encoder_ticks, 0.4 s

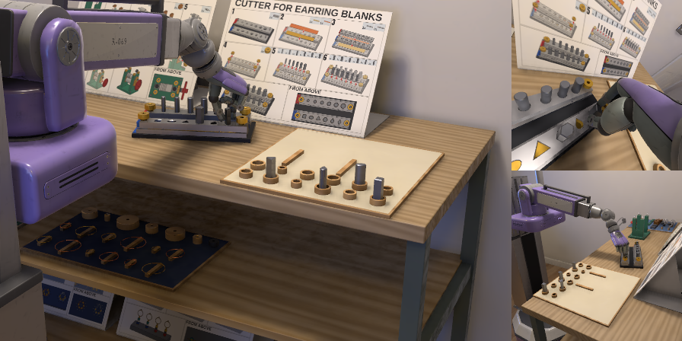R joints -3 79 53 -22 -48 54, 690 4 58, 9 15 -98, 79 -61 -2, 0, tips 16 39 122, 16 65 123, 7 33 73, -8 29 66, -18 30 58. Torso joints 702. Base. Camera -864 -854 626, 83 42 -37, 45 -89 1
2012,2952,53,1798,1506,2666,0,16,39,122,16,65,123,7,33,73,-8,29,66,-18,30,58,702,0,0,2048

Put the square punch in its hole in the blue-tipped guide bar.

2012,2952,53,1798,1506,2666,6,15,30,122,15,69,123,7,35,81,-8,29,74,-18,30,64,702,0,0,2048
